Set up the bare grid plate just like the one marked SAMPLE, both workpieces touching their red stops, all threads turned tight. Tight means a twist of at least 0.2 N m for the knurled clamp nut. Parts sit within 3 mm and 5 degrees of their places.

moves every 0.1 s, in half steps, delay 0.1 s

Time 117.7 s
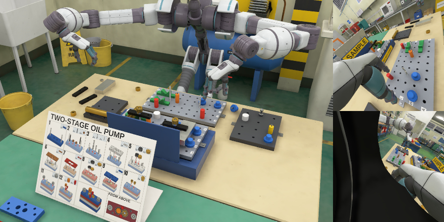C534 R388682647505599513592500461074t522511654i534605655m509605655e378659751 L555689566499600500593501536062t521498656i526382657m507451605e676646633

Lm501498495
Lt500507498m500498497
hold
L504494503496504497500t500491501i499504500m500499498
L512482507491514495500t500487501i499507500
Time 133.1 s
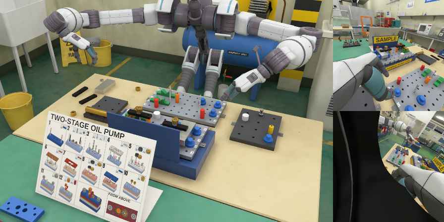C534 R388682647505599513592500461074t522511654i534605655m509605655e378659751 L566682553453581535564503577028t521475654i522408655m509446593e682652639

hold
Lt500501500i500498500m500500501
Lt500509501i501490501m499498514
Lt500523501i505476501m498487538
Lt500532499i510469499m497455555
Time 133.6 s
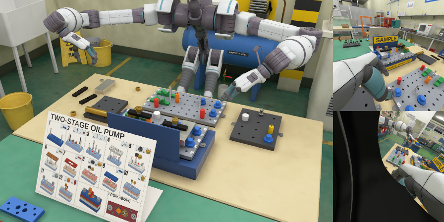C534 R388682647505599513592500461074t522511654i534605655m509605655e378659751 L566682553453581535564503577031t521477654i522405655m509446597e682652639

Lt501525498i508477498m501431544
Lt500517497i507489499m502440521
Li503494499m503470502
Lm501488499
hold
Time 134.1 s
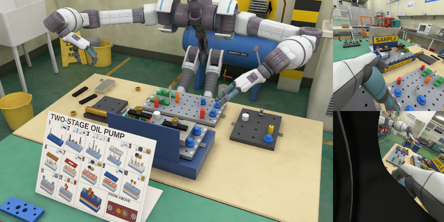C534 R388682647505599513592500461074t522511654i534605655m509605655e378659751 L566682553453581535564503577119t521513652i533371654m509374654e682652639

hold
L507500492499502498500t500493501i500502500m500505500
L517500483497502495500t500490501i500506501m500509500
L521500479497502495500t500488501i500508501m500512501
L522500476496502495500t500489500i501509500m500511500
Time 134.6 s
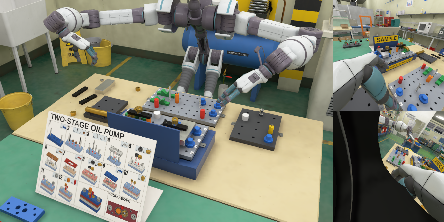C534 R388682647505599513592500461074t522511654i534605655m509605655e378659751 L568682550455582535565503576109t521505653i533375655m509377654e681652639

L526500475495502494500t500489500i501510500m500511500
L530498470493502490500t500489500i500510500m500511500
L533498467490504489500t500489500i500510500m500511500
L535498466490504489500t500489500i500510500m500511500
L538500463490504487500t500489500i500511500m500510500e487486486
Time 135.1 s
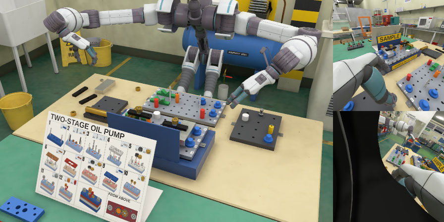C534 R388682647505599513592500461074t522511654i534605655m509605654e378659751 L576682543462587531567503574074t521488653i534392655m509395654e680652637

L539498460489506485500t500490500i500511500m500510500
L540498462488506484500t500491500i500511500m500511500
L540500462486506484500t500492500i500511500m500511500
L540500462486506484500t500493500i500511500m500505500
L539500460486506484500t500498500i500505500m500504500
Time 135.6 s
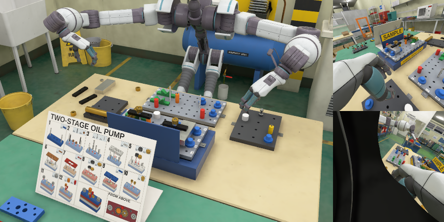C534 R388682647505599513592500461074t522511654i534605655m509605655e377659751 L587682532475594523571502570042t521473653i534409655m509412654e676650634

L539504460486506484500t500498500i500503500
L540508462486506484500i500502500m500502500e490490493
L540512462487506486500t501500500i500501500
L538512463487504486500t500498500i500502500m500501500
L535524466487504486500t500499500i500500499m501500500
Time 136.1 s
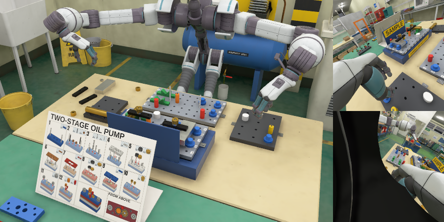C534 R388682647505599513592500461074t522511654i534605655m509605655e378658751 L598684521488599512575501566036t522471653i534414655m509414654e673648631

L532528470488504488500i500500499
L526534475489504490500i500499500
L520534482491504491500
L514538487492504493500
L507538492493502494500
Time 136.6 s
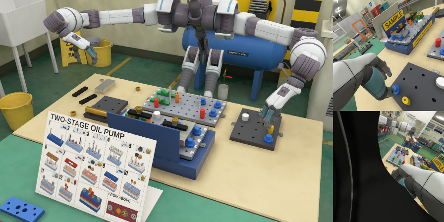C534 R388682647505599513592500461074t522511654i534605655m509605655e378659751 L605692514498600503577500563035t521470653i534414654m510415654e671650630

L505536496e504506503
L504532498e504502503
L502530499
L500528500
L498516501
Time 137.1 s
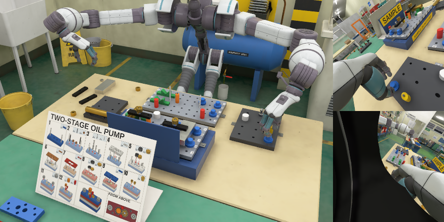C534 R388682647505599513592500461074t522511654i534605655m509605655e378659751 L606701513499600501578500563035t521470653i534414655m510415654e672652630

hold
hold
hold
L500510500
L500522500498500501500
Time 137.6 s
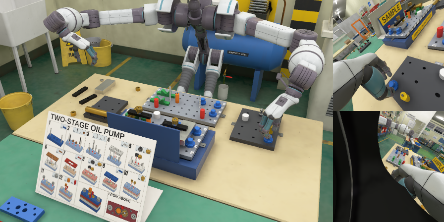C534 R388682647505599513592500461074t522511654i534605655m509605655e378658751 L606703513499600500578500563035t521470653i534414655m510415654e672653630

L500526500
L501522502
L501512502
hold
hold
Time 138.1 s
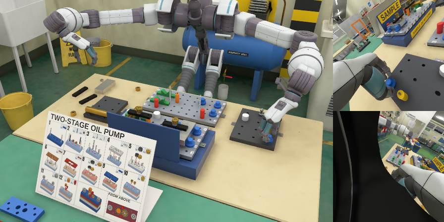C534 R388682647505599513592500461074t522511654i534605655m509605655e378658751 L606708513499600500578501563035t521470653i534414655m510415654e673655631

Lt500498500i500502500m499502500
Lt500495500i500505500m499505500
Lt500495500m500505500
Lt500495500i500505500m500505500
Lt500496500i500505500m500505500
Lt500496500i500505500m500505500
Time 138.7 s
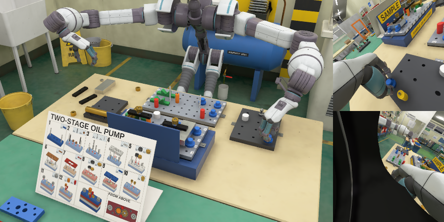C534 R388682647505599513592500461074t522511654i534605655m509605655e378658751 L606708513499600500578501563023t522464653i534420655m509421654e673655631

Lt500496500i500505500m500505500
Lt500496500i500505500m500505500
Lt500495500i500505500m500501500
Lt500497499i500501499m500502499
Lt500491497i499503498m500504498
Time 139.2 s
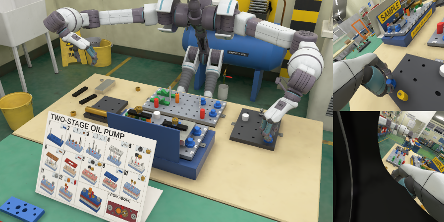C534 R388682647505599513592500461074t522511654i534605655m509605655e378658751 L606707513499600500578501563014t522460654i534426655m509425655e673655631

Lt501488496i499505498m500506497
Lt501489497
Lm499506498
hold
hold
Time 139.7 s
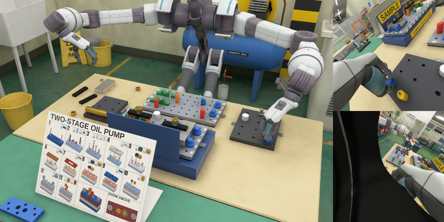C534 R388682647505599513592500461074t522511654i534605655m509605654e378658751 L606708513499600500578501563012t522459653i534426654m509426654e673655631

L499494498
L499488498
L500480500
L500478500
L500484500t500489496i499506498m500506497
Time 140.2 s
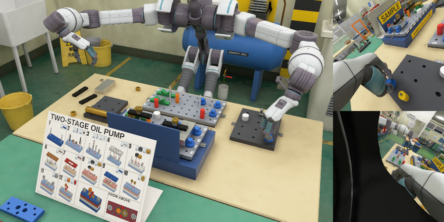C534 R388682647505599513592500461074t522511654i534605655m509605655e378658751 L606705513499600500578501563012t522459653i534426654m508426655e673654631

L500492500t500487496m500507497
Lt501486496i498507498m500508497
Lt501485496
L500496500
L498482501499502498500m500508496
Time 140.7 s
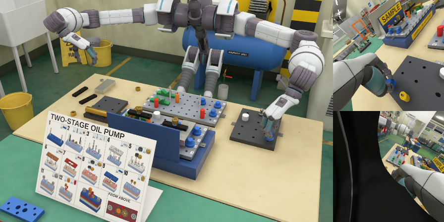C534 R388682647505599513592500461074t522511654i534605655m509605655e378658751 L606704513499600500578501563011t522458653i534426655m509426655e672654630

L495466504
L483452515500504500500e504478503
L470446525
L448446540500506500500
L428454553500510500500
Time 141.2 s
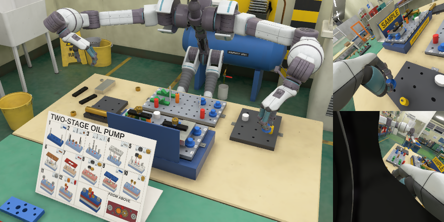C534 R388682647505599513592500461074t522511654i534605655m509605655e377660750 L603695516499600499579501561011t522458653i534426655m509426654e673650631

L416470566502512499500
L410480568503512501500e501490502
L410490568501512502500e501490502
L409496571501514502500t499486495i499508497e496494497
L410502573502514499500e493496494
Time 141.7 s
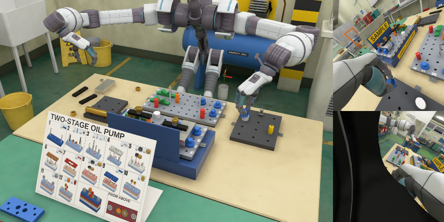C534 R388682647505599513592500461074t522511654i534605655m509605655e378658751 L582687532499600499584501553011t522458653i534426655m509426654e674648632

L409498569502514499500
L409498569501514502500
L409502571501514502500
L411504570501512502500e479494483
L410506568501512502500e475494481
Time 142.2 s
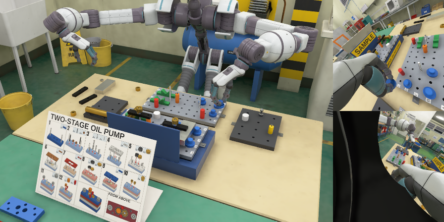C534 R388682647505599513592500461074t522511654i534605655m509605655e378658751 L556688553500600500591500541011t522459653i534427654m509427654e671648630

L414516567503512501500e475498481
L422530560503510501500e475506481
L439540544500508500500e476508482
L462550531e486518489
L479548516501504502500e493518494
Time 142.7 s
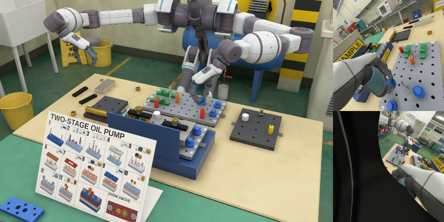C534 R388682647505599513592500461074t522511654i534605655m509605655e377659751 L537695568500600500594500533011t522459653i534427654m509427654e664647624

L494544507e503516501
L500524500
hold
L500498500
hold
hold
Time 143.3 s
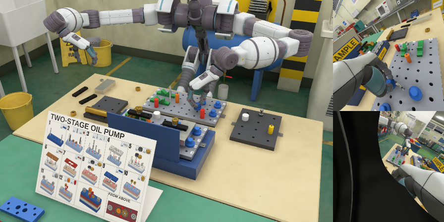C534 R388682647505599513592500461074t522511654i534605655m509605655e378659751 L535703570499600501595500532011t522459653i534427654m509427654e663651624

L498502501
L498504501
L499504503
L499504503
L500506500
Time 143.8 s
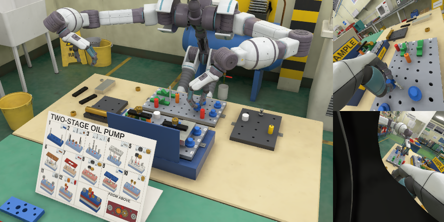C534 R388682647505599513592500461074t522511654i534605655m509605655e378659751 L535703570500600501595500532011t522459653i534427654m509427654e663651624

L500508500
L500508500
L500510500
L500512500
L500514500
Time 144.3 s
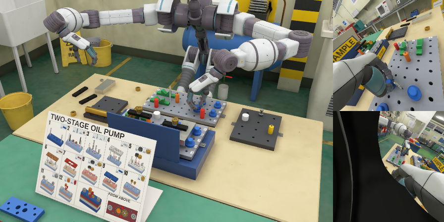C534 R388682647505599513592500461074t522511654i534605655m509605655e377659751 L535706570499600501595500532011t522459653i534427654m509427654e663652624

L500510500
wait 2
Lt500492498i499503499m500504499
L500500500t501500500i500500501m500501500
Lt500501500i500499500m500499500
L500496500
L500484500t500500499i500499499m500499499
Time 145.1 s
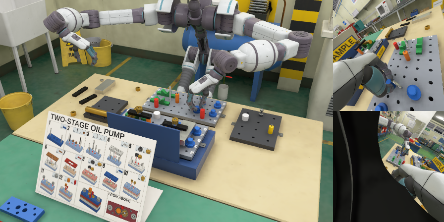C534 R388682647505599513592500461074t522511654i534605655m509605655e378659751 L535707570499600501595500532013t522460653i534427655m509426654e663653624

L502468499t500501500i500499500m500499500
L509454500500496500500t500505500i500495500m500494500
L523448498500492500500t499506500i500492500m500492500e520476515
L550452494500486500500m500493500e538476529
L575464491500482500500t500502500e555486543
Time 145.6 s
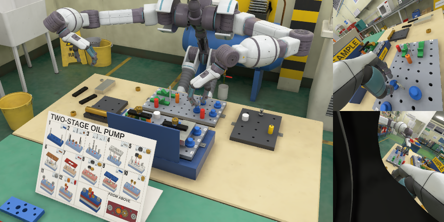C534 R388682647505599513592500461074t522511654i534605655m509605655e378659751 L537699569499600500594500535024t522465653i534421654m509420654e665650625

L595480491500478500500i499498501e561498551
L603492489500474500500e567502559
L604496487500472500500e564502561
L607500488500470500500e557504560
L605498489499470498500e556502562
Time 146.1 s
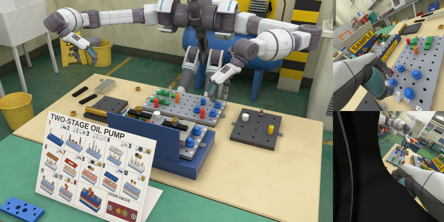C534 R388682647505599513592500461074t522511654i534605655m509605655e377659750 L561694567499600500584501554030t521467653i533417655m509417654e681648638

L605500489501468497500
L605500489502468499500
L605502489500470500500
L602502488499474498500
L596502488499476498500
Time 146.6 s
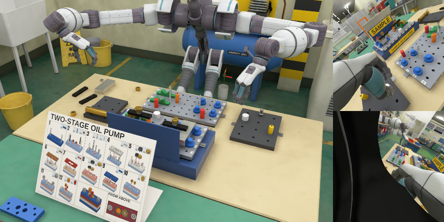C534 R388682647505599513592500461074t522511654i534605655m509605655e377659751 L588694563499600500566501575030t521467653i533417655m509417654e695650655

L583506490500480500500
L572514493500484500500
L550526494501490497500
L529534495501494497500
L510524498
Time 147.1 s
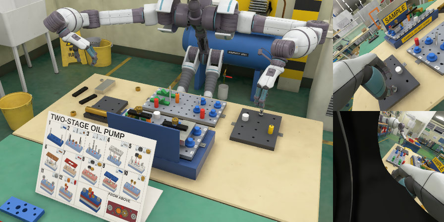C534 R388682647505599513592500461074t522511654i534605655m509605655e378659751 L609697560499600500553500585030t521467653i533417655m509417654e702652666

L502510499
hold
hold
L499514503498500501500
L498526505
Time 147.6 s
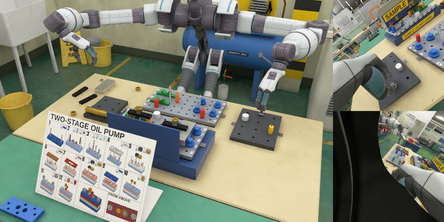C534 R388682647505599513592500461074t522511654i534605655m509605655e378659751 L610700560500600500552500586030t521467653i533417655m509417654e702652666

L499530503
L500526500
L500516500
hold
hold
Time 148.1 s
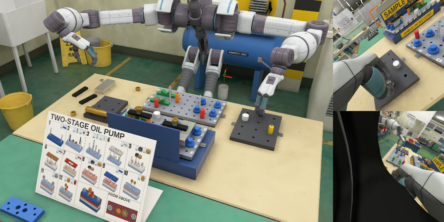C534 R388682647505599513592500461074t522511654i534605655m509605655e378659751 L610706561499600500552501586030t521467653i533417655m509417654e702653667

L500500500
hold
Lt500497500i500504499m500503500
Lt500496500i500506499m500504500
Li500505500m500504500
Lt500497500i500504500m500504500
Lt500497500i500504500m500504500
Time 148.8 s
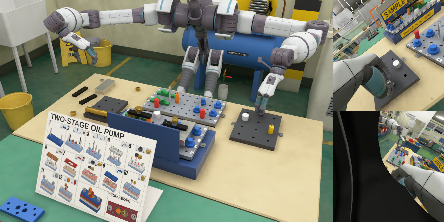C534 R388682647505599513592500461074t522511654i534605655m509605655e377659751 L610706561499600500552501586022t522464653i533422654m509420654e702653667

Li500505500m500504500
Lt500497500m500504500
Lt500497500i500504500m500504500
Lt500497500i500505500m500504500
Lt500497500i501500500m500504500
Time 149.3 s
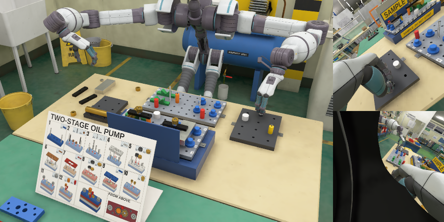C534 R388682647505599513592500461074t522511654i534605655m509605655e378659751 L610706561499600500552501586012t522460653i533427655m509426654e702653667

Lt499500500i500501500m501500500
Lt500494499i499503499m500502499
Lt501489497i499506498m499504498
Lm499505498
L500498500t501489497i499507498m500506498
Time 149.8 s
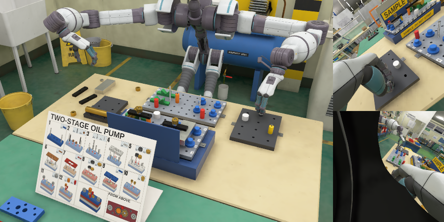C534 R388682647505599513592500461074t522511654i534605655m509605655e377659751 L610706561499600500552501586009t522458653i534429655m509428654e702653667

L500492500
L500484500
L500480500
L500482500
Lt501488496m499506497
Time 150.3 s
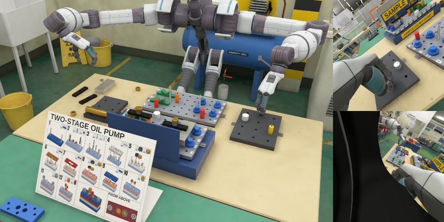C534 R388682647505599513592500461074t522511654i534605655m509605655e377659751 L610703561499600500552501586007t522457653i534431655m509429655e702653667

Lt502487496i498506498m499507497
Lt502485495i498507497m499508496
Lt502485495i498508497
L498490501
L496476502
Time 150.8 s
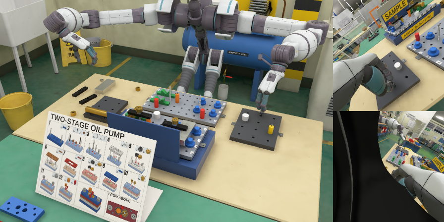C534 R388682647505599513592500461074t522511654i534605655m509605654e377659751 L610702561499600500552501586007t522457653i534430654m509429654e702653667

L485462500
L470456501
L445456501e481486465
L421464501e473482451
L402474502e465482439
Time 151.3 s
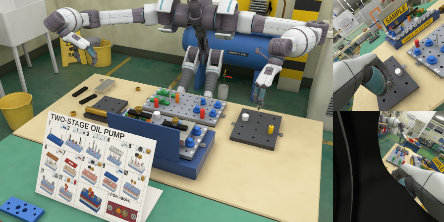C534 R388682647505599513592500461074t522511654i534605655m509605655e378658751 L604693561499600500552501586007t522457653i534430654m509429654e700651663

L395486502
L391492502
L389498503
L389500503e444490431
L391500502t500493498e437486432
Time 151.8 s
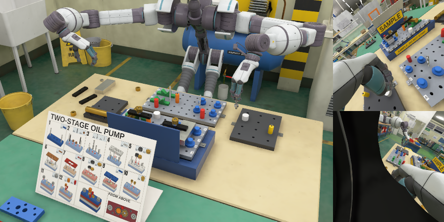C534 R388682647505599513592500461074t522511654i534605655m509605655e378658751 L577689562499600500552500586000t523449650i533435653m508434652e688648646

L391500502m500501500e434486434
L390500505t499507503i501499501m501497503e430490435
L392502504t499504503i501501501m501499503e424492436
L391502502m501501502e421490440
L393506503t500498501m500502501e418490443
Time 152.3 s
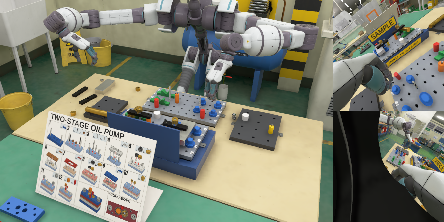C534 R388682647505599513592500461074t522511654i534605655m509605654e378659751 L551690563500600500552500586000t522450652i533434654m509434653e669645628

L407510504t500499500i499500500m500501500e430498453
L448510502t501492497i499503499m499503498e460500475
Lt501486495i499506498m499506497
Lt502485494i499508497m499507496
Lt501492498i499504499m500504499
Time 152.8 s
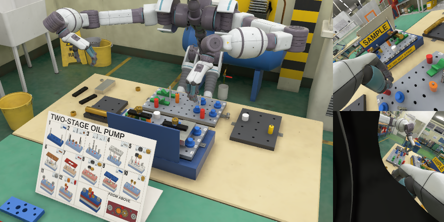C534 R388682647505599513592500461074t522511654i534605655m509605655e377658751 L530691564500600500552500586000t522448652i533436654m509436654e655643619

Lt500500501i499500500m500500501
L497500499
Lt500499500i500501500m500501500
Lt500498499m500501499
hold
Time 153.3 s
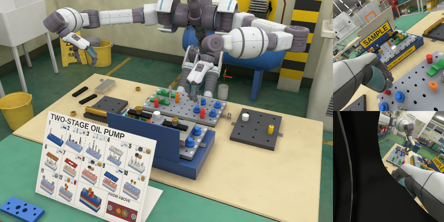C534 R388682647505599513592500461074t522511654i534605655m509605655e377659751 L530691564499600500552500586000t521449653i533435654m509436655e656644619

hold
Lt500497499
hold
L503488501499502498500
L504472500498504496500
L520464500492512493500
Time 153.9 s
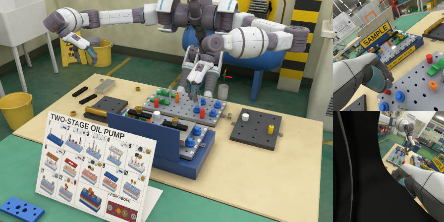C534 R388682647505599513592500461074t522511654i534605655m509605655e377659751 L530691564500600500552500585000t521449653i534436655m509436654e656643619

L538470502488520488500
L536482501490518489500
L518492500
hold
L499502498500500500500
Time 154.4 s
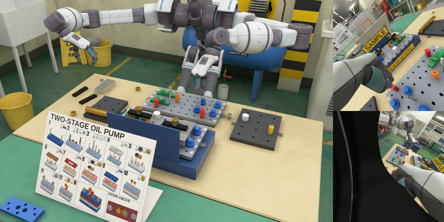C534 R389682647505599513592500461074t522511654i534605655m509605655e378659751 L537684564506600492562502579000t521449653i534436655m509436654e660641622

hold
hold
Lt500501500i500496501m500502498
Lt500516503i501480504m498510488
L498500501t498539504i497461504m498516467
